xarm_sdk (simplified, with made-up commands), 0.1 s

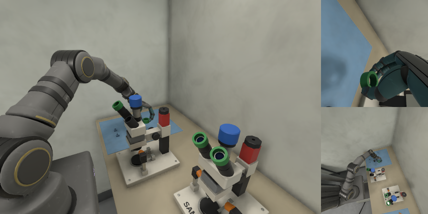R 453 341 878, -7 -28 -96, 97 -25 0, 27, tips 13 20 104, 18 60 105, 3 59 104. Base. Camera 217 -309 1284, 40 81 -44, 89 -45 -1
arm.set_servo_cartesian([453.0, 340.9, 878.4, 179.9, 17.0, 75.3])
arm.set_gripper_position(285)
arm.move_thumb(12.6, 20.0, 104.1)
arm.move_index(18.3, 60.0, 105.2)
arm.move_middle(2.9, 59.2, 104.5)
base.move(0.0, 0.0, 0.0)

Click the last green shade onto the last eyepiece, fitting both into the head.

arm.set_servo_cartesian([403.9, 387.1, 873.8, 180.2, 17.1, 75.4])
arm.set_gripper_position(127)
arm.move_thumb(14.6, 39.9, 98.1)
arm.move_index(17.6, 45.8, 101.4)
arm.move_middle(3.2, 53.4, 102.8)
